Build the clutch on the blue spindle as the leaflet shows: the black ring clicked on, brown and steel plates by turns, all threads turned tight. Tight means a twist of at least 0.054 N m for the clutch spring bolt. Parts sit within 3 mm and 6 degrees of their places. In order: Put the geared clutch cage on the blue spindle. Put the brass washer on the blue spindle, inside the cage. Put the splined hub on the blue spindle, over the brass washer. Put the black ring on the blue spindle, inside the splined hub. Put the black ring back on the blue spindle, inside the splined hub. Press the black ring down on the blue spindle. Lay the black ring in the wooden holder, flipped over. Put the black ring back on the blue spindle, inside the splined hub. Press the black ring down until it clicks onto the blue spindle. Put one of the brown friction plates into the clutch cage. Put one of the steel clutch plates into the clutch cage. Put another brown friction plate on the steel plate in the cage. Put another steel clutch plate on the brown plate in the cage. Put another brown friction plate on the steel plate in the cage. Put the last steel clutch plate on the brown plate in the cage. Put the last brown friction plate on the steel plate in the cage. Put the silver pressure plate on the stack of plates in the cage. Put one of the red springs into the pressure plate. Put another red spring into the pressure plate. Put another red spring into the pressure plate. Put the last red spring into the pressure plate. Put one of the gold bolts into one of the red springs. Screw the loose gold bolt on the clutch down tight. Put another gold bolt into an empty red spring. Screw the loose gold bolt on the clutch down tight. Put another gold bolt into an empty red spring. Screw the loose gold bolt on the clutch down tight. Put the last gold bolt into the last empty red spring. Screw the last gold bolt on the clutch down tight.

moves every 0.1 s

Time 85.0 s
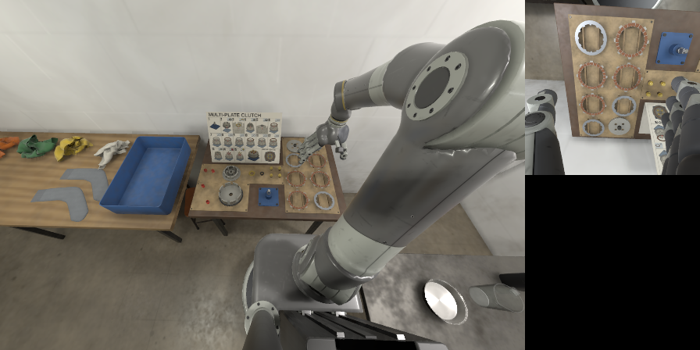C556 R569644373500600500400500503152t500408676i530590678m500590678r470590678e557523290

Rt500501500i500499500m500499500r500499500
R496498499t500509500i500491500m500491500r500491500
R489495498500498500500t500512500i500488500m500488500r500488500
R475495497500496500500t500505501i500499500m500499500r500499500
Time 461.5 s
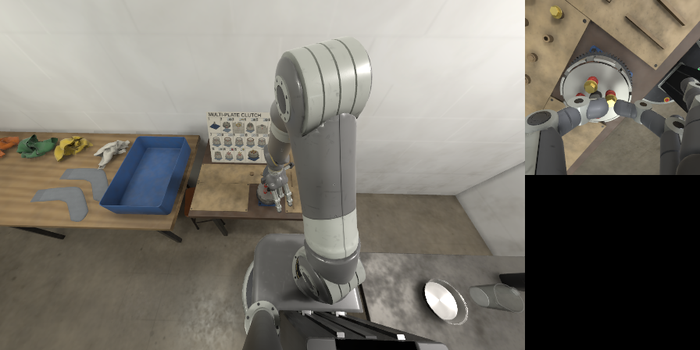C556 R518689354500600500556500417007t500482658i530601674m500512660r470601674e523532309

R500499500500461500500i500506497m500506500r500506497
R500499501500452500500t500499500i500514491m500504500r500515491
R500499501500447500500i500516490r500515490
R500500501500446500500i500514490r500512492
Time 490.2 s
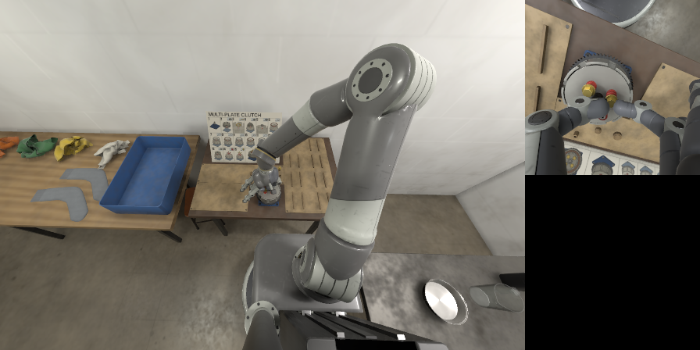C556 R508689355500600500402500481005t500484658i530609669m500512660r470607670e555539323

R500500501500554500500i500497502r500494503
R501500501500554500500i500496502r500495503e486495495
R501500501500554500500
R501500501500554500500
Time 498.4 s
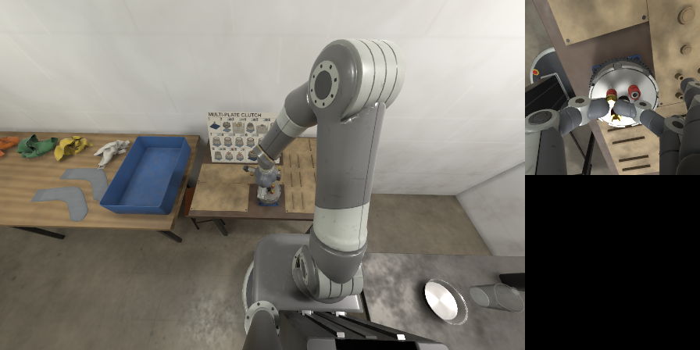C556 R508689356500600500543500590004t500484659i530601674m500511661r470601673e536534316

R501500499500554499500
R501500499500553499500
R501500499501553500500e487499494
R501500499501554500500
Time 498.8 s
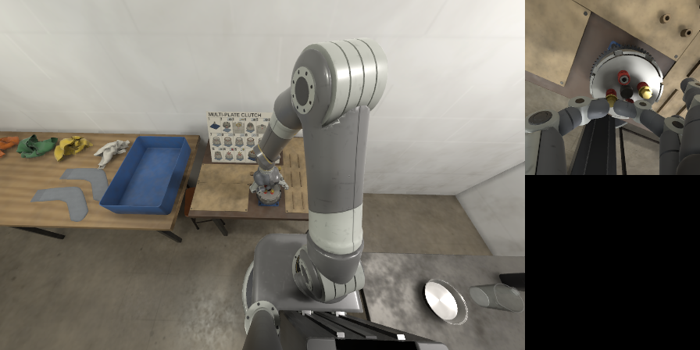C556 R509689356500600500596500529004t500484659i530601674m500511661r470601673e529533313

R501500499500554500500
R500501499500554500500
R500500499500552500500
R500500499500548500500
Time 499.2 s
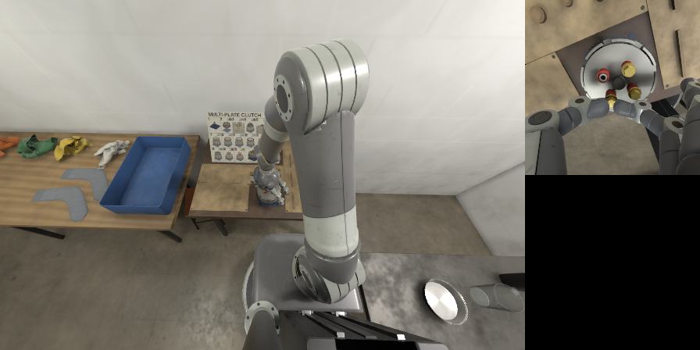C556 R509689355500600500586500448004t500484659i530601674m500511661r470601673e522533310

R500501499500542500500
R500500499500533500500
R500500500500521500500
R500500500500509499500
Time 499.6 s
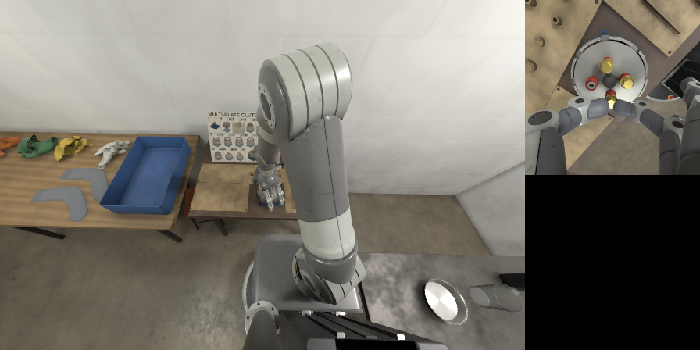C556 R509689355500600500549501413004t500484659i530601674m500511661r470601673e517533308

hold
hold
Rt500503498m500495497r500499500
R500499500500499501500t500501499m500498499
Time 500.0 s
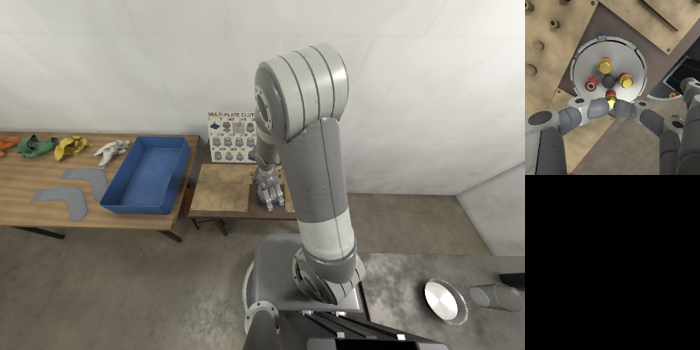C556 R508689355501600500548500412004t500484659i530601674m500511661r470600673e516533307

R500498500500493500500t500499500m500501500r500501500e508499502
R501498500500484500500t500498500m500502500r500501500
R501498500499472500500t500496500m500504500
R500499500499461500500i500507496m500506500r500506496
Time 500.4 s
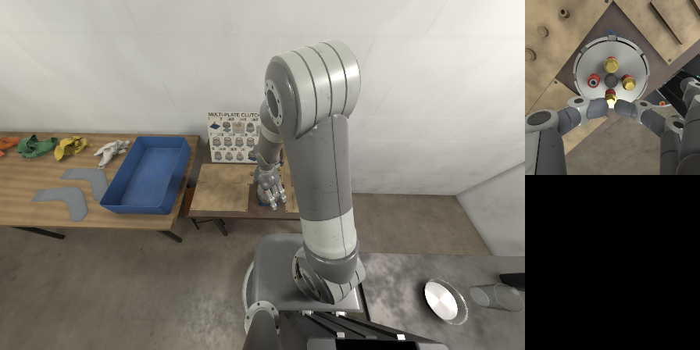C556 R509688355500600500568500427008t500482659i530601674m500513661r470601673e520533309

R500499501500452500500t500498499i500515491r500514491
R501499501500447500500t500500499i500516490m500503499r500516490
R500500501500446500500i500513491m500501499r500513491
R500500501500445501500i500507494r500510492
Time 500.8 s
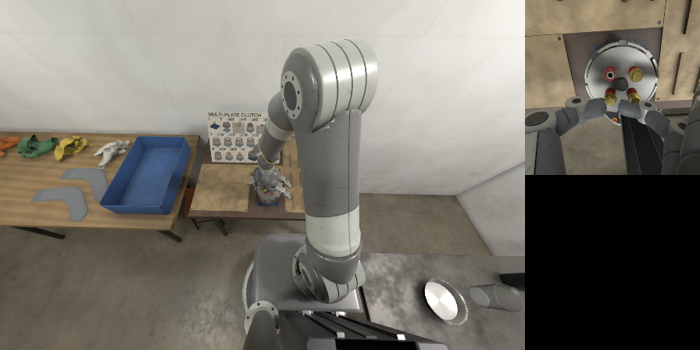C556 R509688355501600500600499497014t500480658i530617664m500517660r470617663e526533311

R500500501500445500500i500505496r500507494
R500500500500446500500i500505496r500505496
R499500500499446500500r500503498
R499500501499446500500i500505496
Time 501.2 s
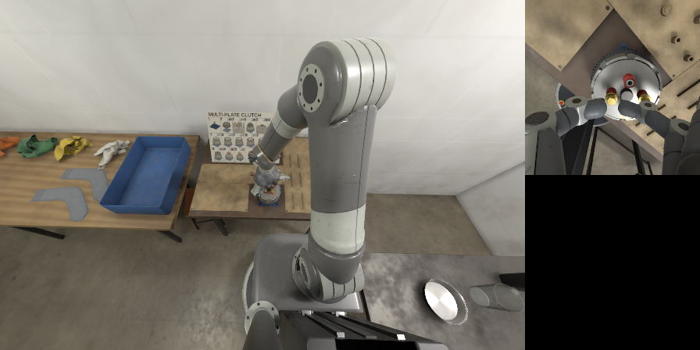C556 R509688356500600500568500573014t500480658i530622660m500517660r470624657e533533314

R500500501500445500500e519503508
R500500500500446500500
R499500500500446500500i500502498
R499500500500446500500
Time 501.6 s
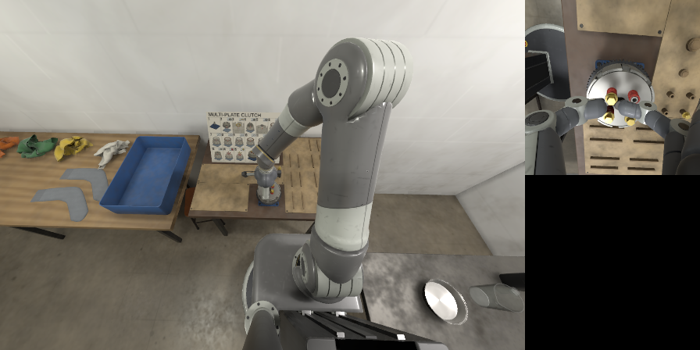C556 R508688356500600500490500600014t500480658i530623659m500517660r470625657e540534317

R499500499499446500500
R500500499499446500500
R500500500500445500500
R499500499500445500500
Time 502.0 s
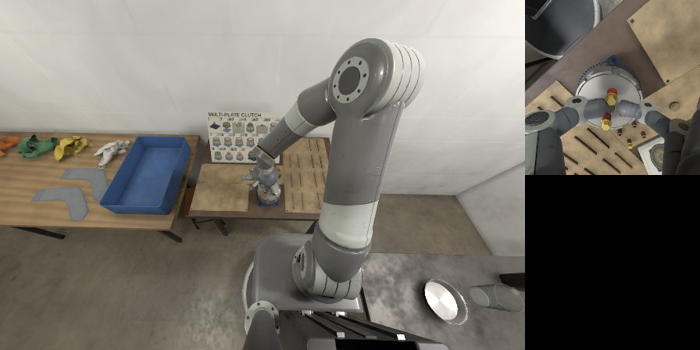C556 R508688356500600500419500558014t500480658i530623659m500517660r470625657e547536319

R499500499500446500500
R500500499500446500500e520508507
R501500499500447500500
R501500499500448500500
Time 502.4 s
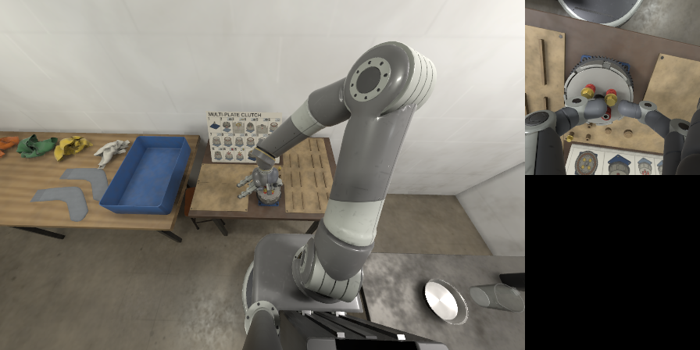C556 R508688355500600501402500479014t500480658i530623659m500517660r470625657e556539322

R500501499499450500500
R500502499499454500500
R501502500500462500500
R501502500501472500500
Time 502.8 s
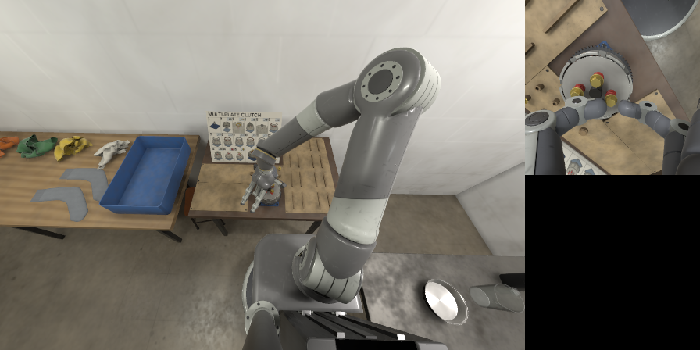C556 R508688355500600500439500421014t500480658i530623659m500517660r470625657e562542325

R500501500500485500500
R500501500500495500500
hold
hold
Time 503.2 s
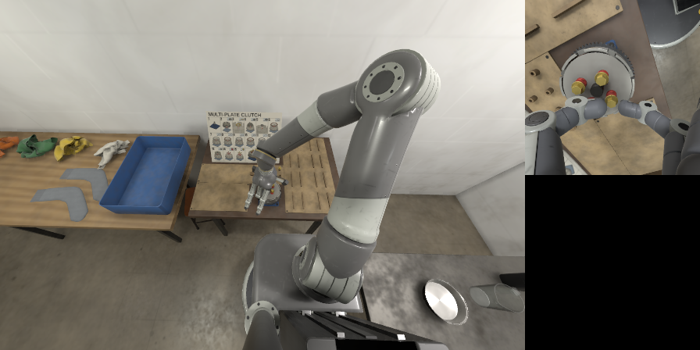C556 R508689355500600500451500413014t500480658i530623659m500517660r470625657e562543325

Rt500503500i500502498m500497500
Rt500505500m500495500
Rm500495500
Rt500504500m500495500
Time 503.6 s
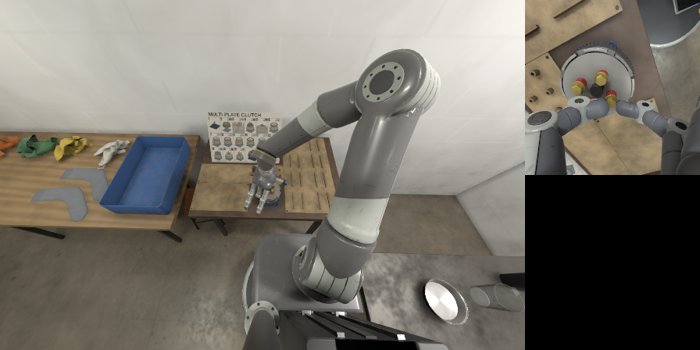C556 R508689355500600500451500413007t500484658i530622660m500514660r470625657e562543325

Rt500499500m500495500
Rm500498500
Rt500501499i500502498m500497498r500499501
R500500500t500503498i500498502m500496497r500495504
R500500500500501500500i500495504r500492507
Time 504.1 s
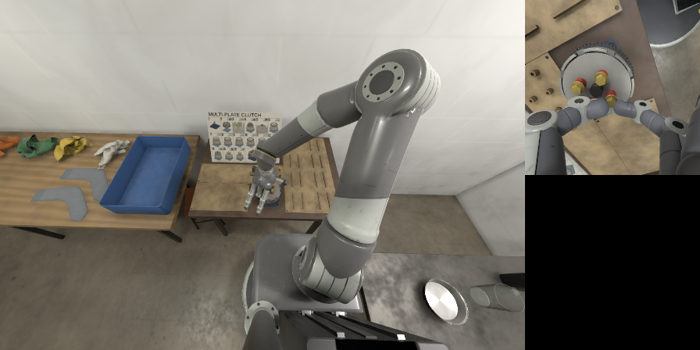C556 R508689355500600500451500413005t500483658i530621661m500511660r470623659e562543325

R500500500500509500500t500504498i500493505m500495497r500492506
R500500500500520500500i500494505r500492506
R499500500500532500500i500497502r500493505
R499499500500542500500r500492505
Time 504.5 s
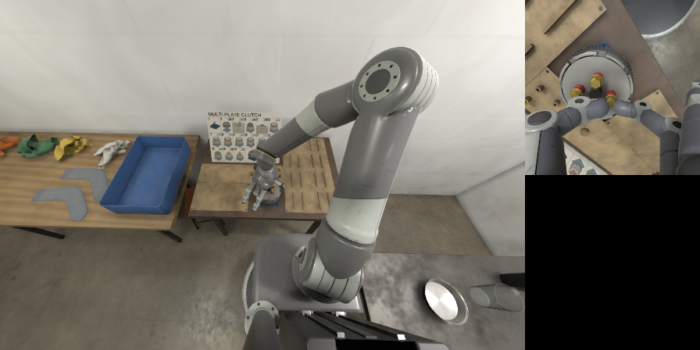C556 R508689355500600500427500431005t500483658i530610669m500511660r470613666e560541324

R500500501500548500500i500501499r500492505
R500500501500552500500e488495496
R500500501500554500500r500494504
R500500501500554500500
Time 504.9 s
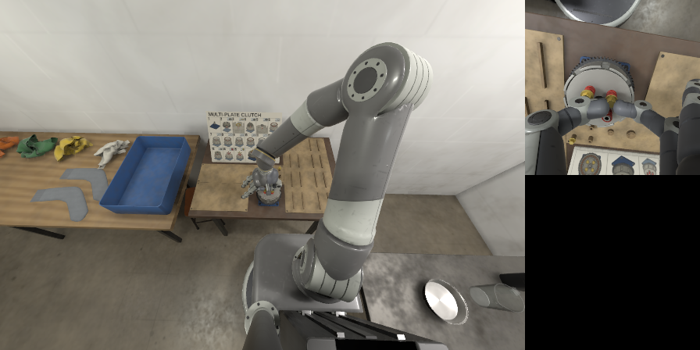C556 R508689355500600500400500503005t500484658i530607671m500511660r470605671e553539322

R500500501500554500500
R501500501500554500500
R501500501500554500500i500504497r500500499
R501500500500554500500
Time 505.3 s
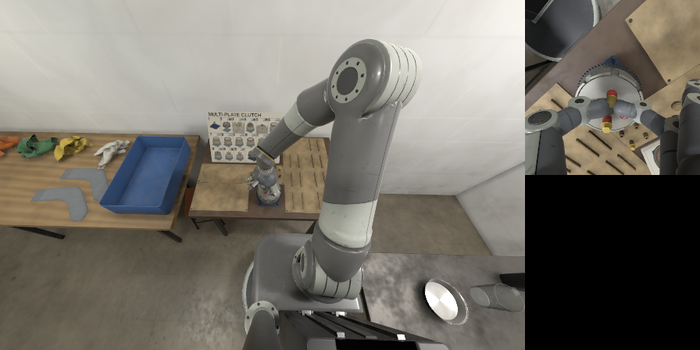C556 R508689356500600500436500576005t500484658i530607671m500511660r470602673e546536320

R501500500500553500500r500500499
R501500500500553500500r500498501
R502500500500554500500
R502500500500554500500
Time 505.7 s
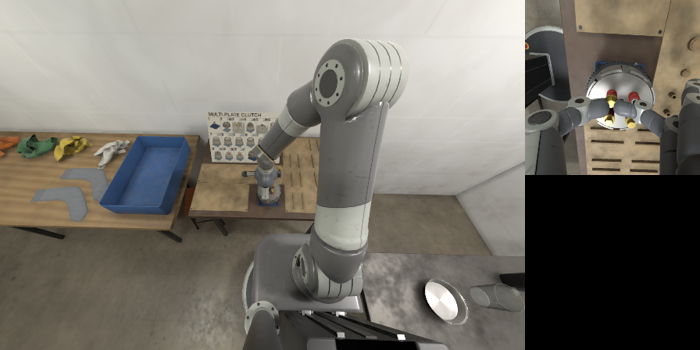C556 R508689356500600500513500599005t500484658i530606672m500511660r470601673e538534317

R501500499500553500500e487497494
R501500499501553500500
R501500499500554499500
R501500499500554500500
